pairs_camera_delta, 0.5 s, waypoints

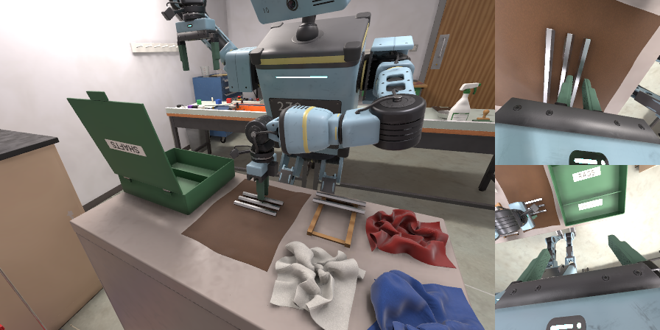R -147 -309 705, 5 90 44, -88 -17 44, 110. L 49 90 711, 5 90 44, 48 -41 78, 19. Base. Camera 420, -5 -90 -44

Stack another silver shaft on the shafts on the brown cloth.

R: position x=+0 y=+0 z=+0 | L: position x=+44 y=-26 z=-28 rotation rx=-0.2 ry=+0.2 rz=-0.1 grip=+7
